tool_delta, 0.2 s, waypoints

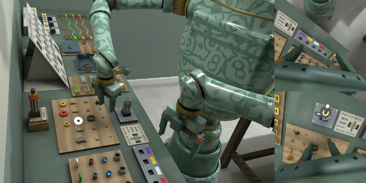R -28 615 781, 8 99 11, 77 0 -63, 47. L 203 543 547, 0 100 0, 69 0 -72, 110. Base. Camera 688, 8 56 82, 99 -15 0

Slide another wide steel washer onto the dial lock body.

R478491500507510463500 L500500500 B500500500
